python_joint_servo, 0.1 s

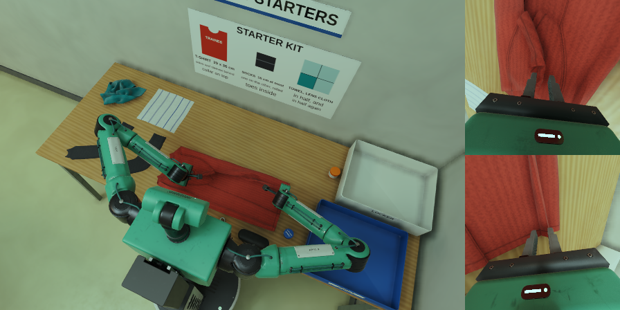R joints 88 65 -116 128 35 -59 -10, 527 -296 864, 55 1 -83, 83 4 55, 22. L joints 91 48 -121 142 41 -76 18, 411 187 874, 41 0 -91, -91 -6 -41, 25. Torso joints 635. Base. Camera -118 -246 2303, 45 17 -88, 40 -92 3
right.servo_j([1.531, 1.136, -2.023, 2.228, 0.617, -1.023, -0.175])
right.gripper.move(0.022)
left.servo_j([1.590, 0.836, -2.106, 2.476, 0.717, -1.333, 0.316])
left.gripper.move(0.025)
torso.move(0.635)
base.move(0.000, 0.000, 0.000)

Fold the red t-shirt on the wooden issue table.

right.servo_j([1.581, 1.137, -2.014, 2.258, 0.749, -1.075, -0.189])
right.gripper.move(0.027)
left.servo_j([1.632, 0.837, -2.042, 2.450, 0.915, -1.322, 0.315])
left.gripper.move(0.028)
torso.move(0.634)
base.move(0.000, 0.000, -0.001)
